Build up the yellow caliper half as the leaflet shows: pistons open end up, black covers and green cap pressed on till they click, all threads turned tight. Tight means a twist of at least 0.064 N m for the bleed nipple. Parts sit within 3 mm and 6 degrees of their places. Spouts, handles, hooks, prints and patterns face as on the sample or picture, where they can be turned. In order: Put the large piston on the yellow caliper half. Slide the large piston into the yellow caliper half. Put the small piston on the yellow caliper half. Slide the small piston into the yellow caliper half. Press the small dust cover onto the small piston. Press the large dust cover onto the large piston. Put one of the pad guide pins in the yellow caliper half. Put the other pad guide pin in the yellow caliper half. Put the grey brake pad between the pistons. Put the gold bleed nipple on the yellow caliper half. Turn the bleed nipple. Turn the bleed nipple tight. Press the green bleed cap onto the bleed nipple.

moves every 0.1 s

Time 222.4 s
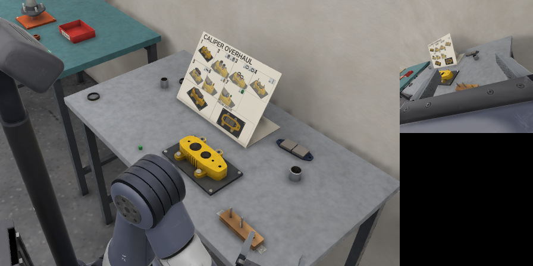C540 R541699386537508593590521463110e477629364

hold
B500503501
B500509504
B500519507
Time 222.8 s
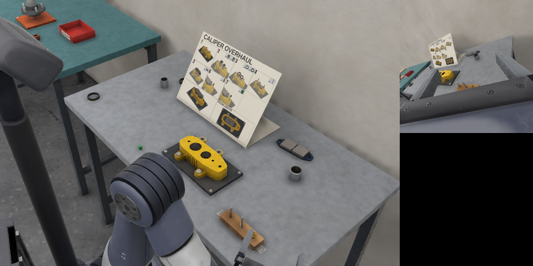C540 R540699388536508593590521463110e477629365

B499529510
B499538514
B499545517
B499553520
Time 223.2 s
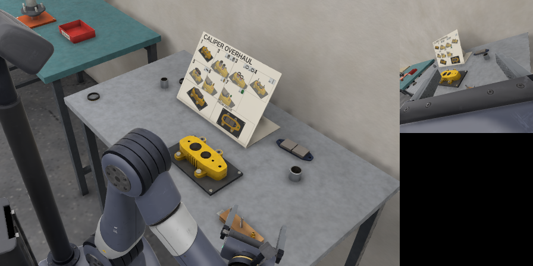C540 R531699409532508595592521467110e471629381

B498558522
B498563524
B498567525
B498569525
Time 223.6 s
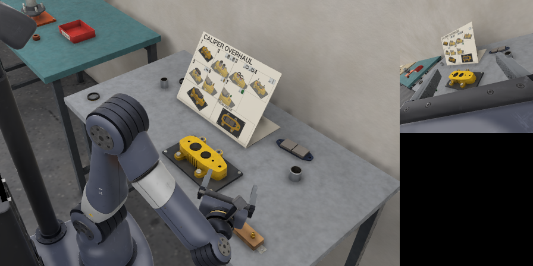C540 R517699440525508597594521474110e459629407

B497570526
B497568526
B498567525
B498562523
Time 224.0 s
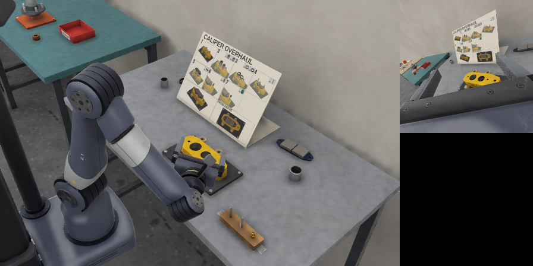C540 R498699473517508598596521481110e443629435

B498559522
B498552520
B499545517
B500537514
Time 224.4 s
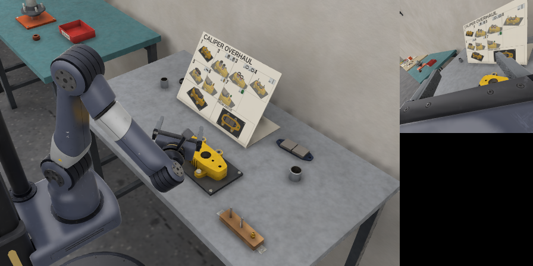C540 R483699496512508599597521487110e429629456

B500528510
B500520507
B499510504
hold
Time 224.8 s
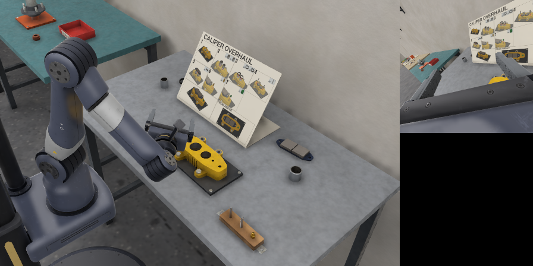C540 R478699503510508599597521489110e423629464

hold
hold
hold
R501500500500500500460
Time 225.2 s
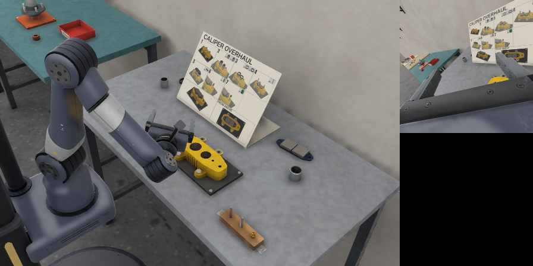C540 R478699503510508599597521489110e423629464

R511504500499501500460
R524509500498503500460
R539515500495507501465
R550519499492510502500
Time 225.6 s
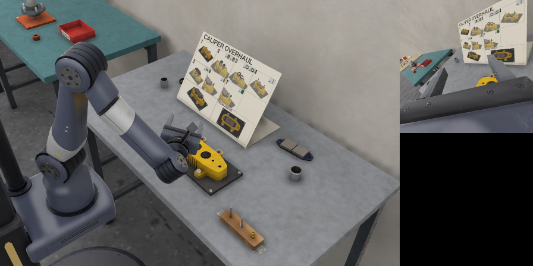C540 R491704502517513598596521481077e429631463

R554520498490512502500
R555521498490513502500
R555521498490513502500
R555522498490513502500
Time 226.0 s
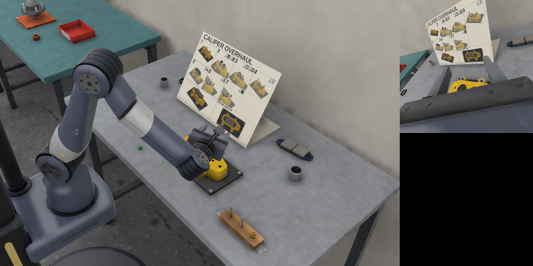C540 R515713501533528590590520461065e438635463

R555521498490514502500
R555521497489514502500
R556521497489513502500
R555521497490513501500
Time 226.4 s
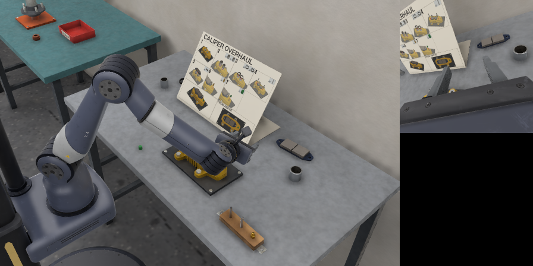C540 R538722500547542577581515443065e448640465

R554521496490513501500
R555521496489514502500
R554520496489514502500
R553520496490513501500
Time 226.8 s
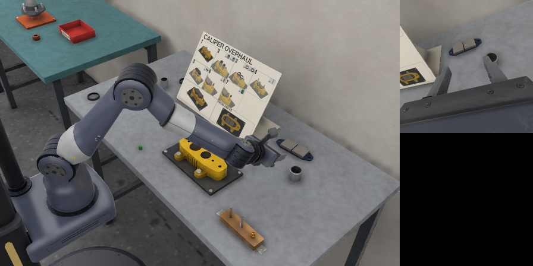C540 R562732498559554560568507427065e458648469

R551519496491512501500
R545517497492510501500
R535512498495507501500
R523508499
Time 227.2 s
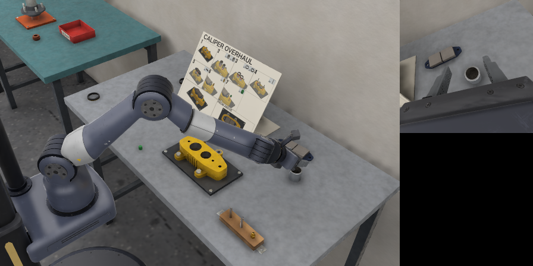C540 R580738497564560547559501419065e468659472

R511503499499501500500
hold
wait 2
R499499499
hold
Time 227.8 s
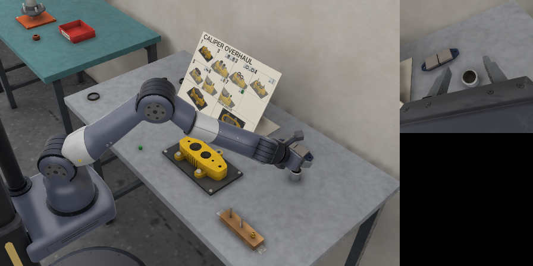C540 R582739497565560547558500419065e470662472

R498498499
hold
hold
hold
R499509501
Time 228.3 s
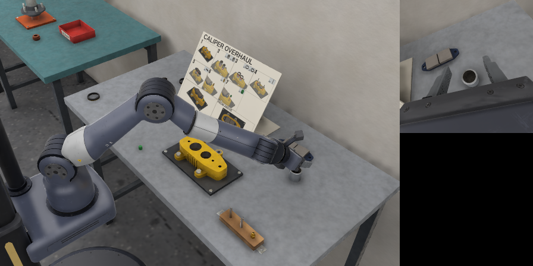C540 R581739497565560547558500419065e470662472

R498519503
R498527505
R498529505
R499526502
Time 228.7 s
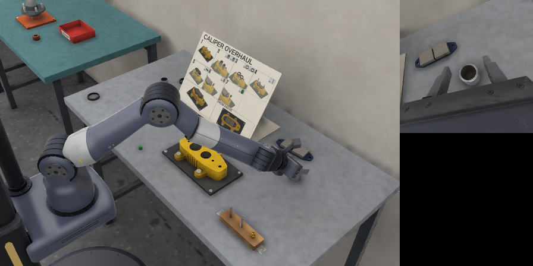C540 R581748498565561547558500419065e473666473

R499518501
R499508500
hold
hold
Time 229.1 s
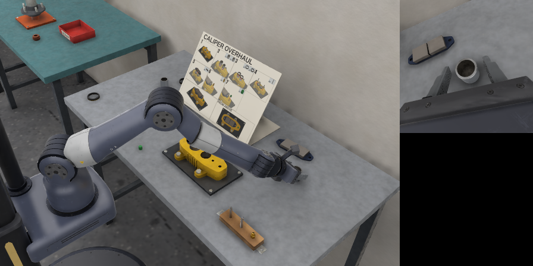C540 R581754499565560547558500419065e475669473

R499499500500501500463
hold
hold
hold
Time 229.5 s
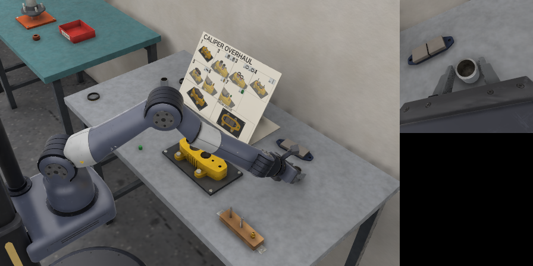C540 R581755499565560546558500418045e475669473

hold
hold
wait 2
R498488500
R494478501500499499500
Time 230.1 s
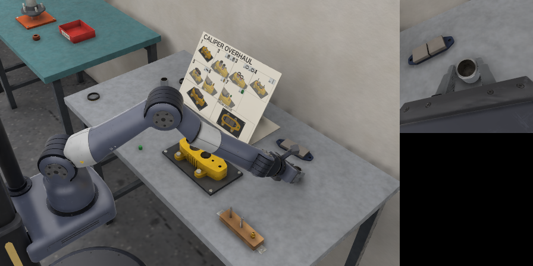C540 R581753499565561546558500418041e474668473

R480474505500498499500
R464476510500496500500
R453480513500494500500
R449486514500493500500
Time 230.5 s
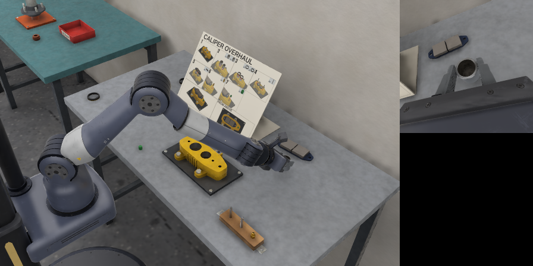C540 R568744502563560549562500422041e465656474

R448490515500493500500
R449490515500493500500
R449491514500492500500
R449491515500492500500
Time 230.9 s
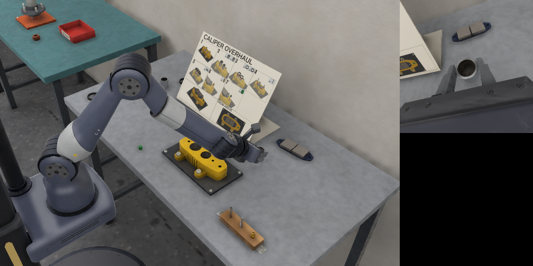C540 R549740508558560555569500427041e453644476

R448491515500492500500
R448491515500493500500
R448491515501493500500
R448491515501492500500
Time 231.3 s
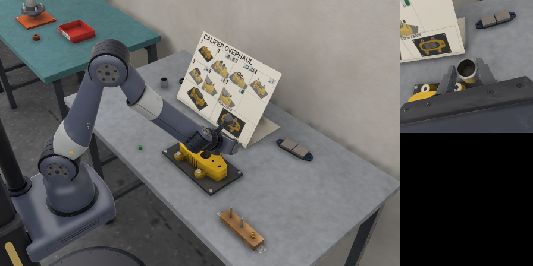C540 R527737515552560560576499435041e441636477

R449491514500492500500
R450492514500493500500
R453495514500494500500
R459498512500495501500
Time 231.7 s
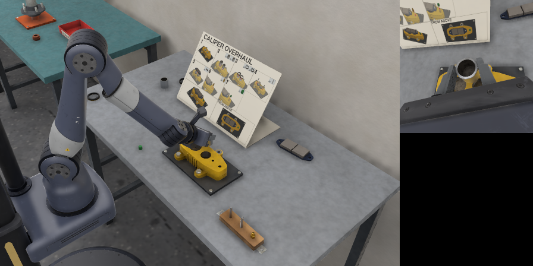C540 R503733522545560566583499444041e427630478

R473504507
R486509503500498500500
R495508501
hold
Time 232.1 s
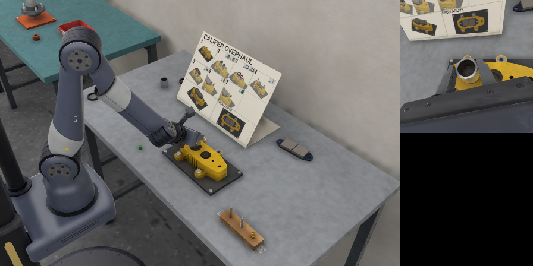C540 R495736524542560567585500447041e426629479

hold
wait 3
R501500500
hold
hold
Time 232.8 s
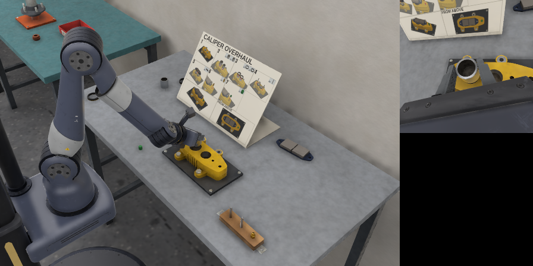C540 R495736524542560567585500447041e426629479

hold
R500503501
R500507502
R500508502
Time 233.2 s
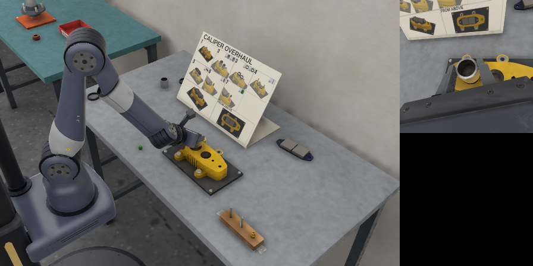C540 R495738525542560567585500447041e428630479

R500506501
R500504501
hold
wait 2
R499500499
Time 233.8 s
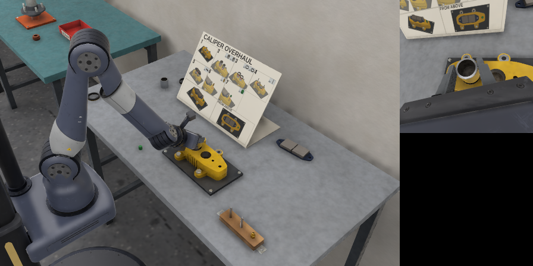C540 R496740525542560567585500447041e430631480

R500502499
R500504499
R500505499
R499505499
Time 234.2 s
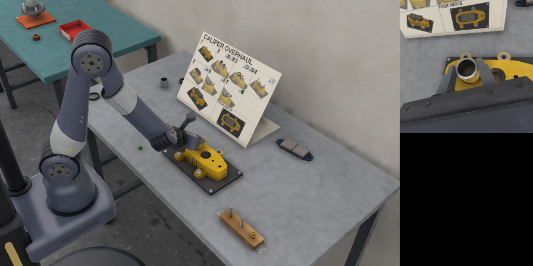C540 R496742525542560568585500447041e432631480

R499504500
R500505499
R500507499
R500509499
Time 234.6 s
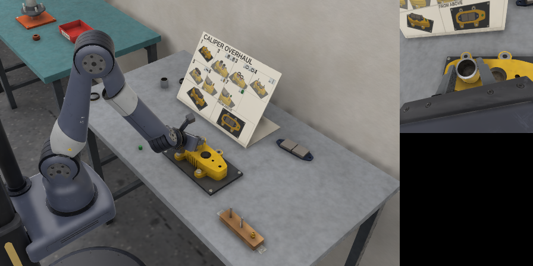C540 R495742526543559568585500447041e434632480

R500511499
R501500500500500500500
R501496499499500500500
hold
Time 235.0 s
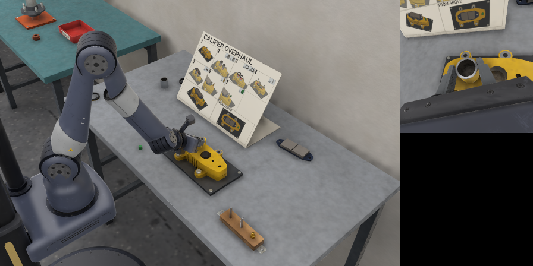C540 R495743526543559568585500447041e434632480

hold
hold
hold
R499499499500500500500
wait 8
R500499500500500500510
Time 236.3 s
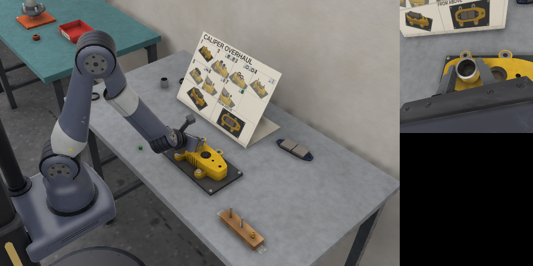C540 R495743526542560568585500447041e434632480

R500499500500500500507
R499500499
R499500499
R500497499
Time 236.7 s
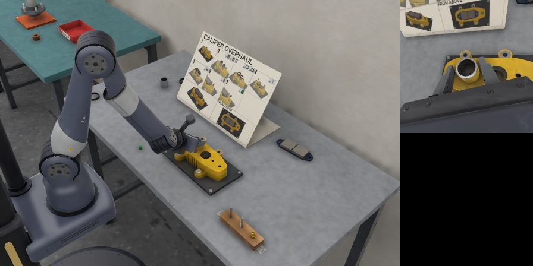C540 R495743525542560568585500447049e434632480

R501489500
R500485499
R500489499
R500495500
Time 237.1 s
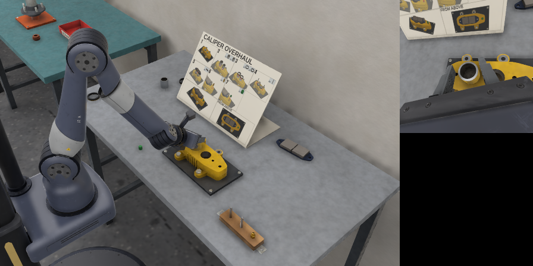C540 R495739525542560568585500447048e429630479

hold
hold
R500500499500501500481
hold
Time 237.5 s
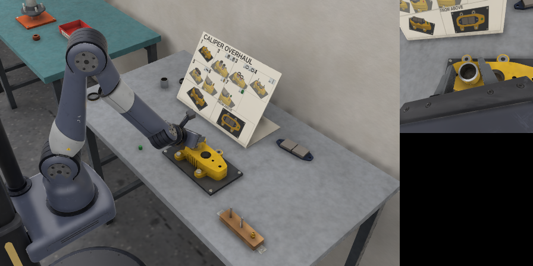C540 R496739525543560567584500446041e429630479

R499499500500500500500
hold
R500500500
R500503500
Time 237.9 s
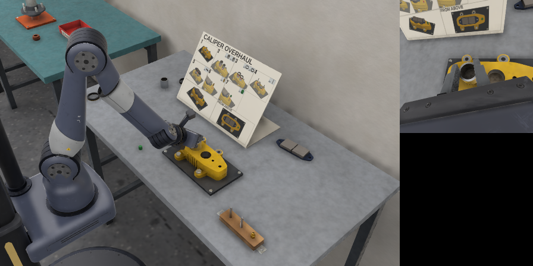C540 R495739525543560567584500446029e429630480

R500506499
R500508499
R500509499
R499512500
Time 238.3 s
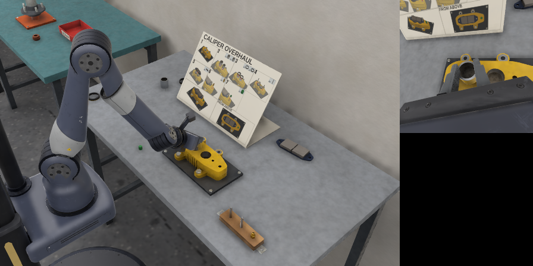C540 R496741525544559568584499446029e432631480

R498515500
R498517500
R499519500
R499520500
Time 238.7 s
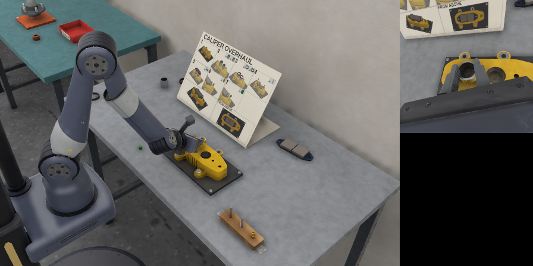C540 R496743525544558569585500447030e435633480

R499520500
R499518501
hold
hold
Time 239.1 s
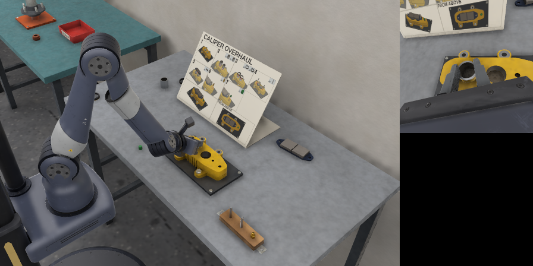C540 R496745525544557569585499447030e437634480

R499516501
R499517501
R499518500
R499519500
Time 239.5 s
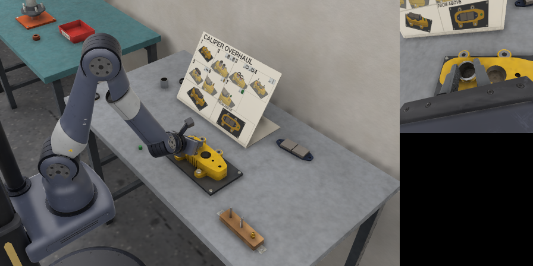C540 R496745525545556570585499447030e438634480

hold
hold
hold
R499520501
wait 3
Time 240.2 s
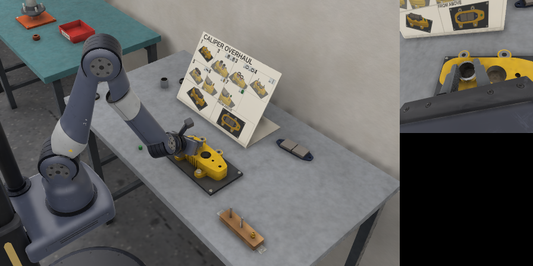C540 R496745525545556570585498447030e438634480

R498501503
R495484509496500505500
R488479527498497503500
R482487542499495501529
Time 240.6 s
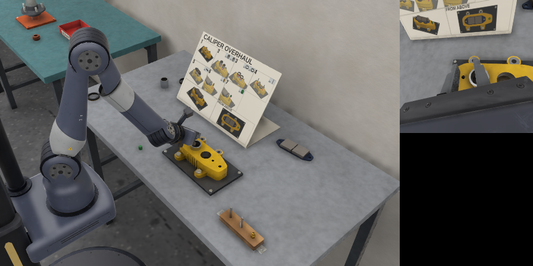C540 R492739533541560569586500449029e430631482

R480498549499493501500
R480502550500493501500
R480503550500493500500
R480504550500492500500
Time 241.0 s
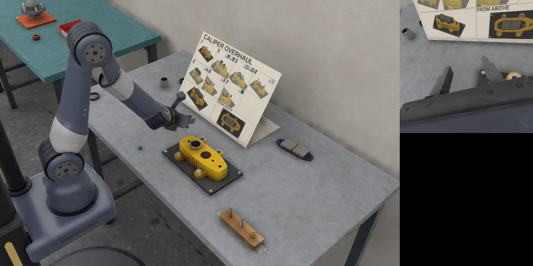C540 R484740555534560572591500458058e428631491

R479504550500492500500
R479503549501492500500
R479503549501492500500
R480503549500492500500
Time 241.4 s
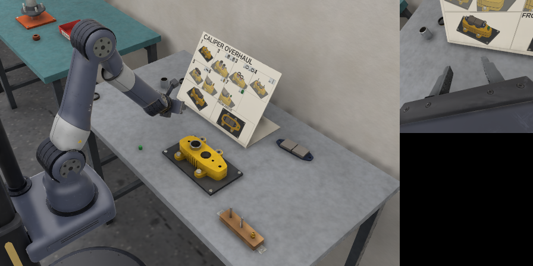C540 R477742574526560576595500468058e428634501

R480504549500492500500
R479503550500492500500
R480503548501492500500
R480503548501492500500
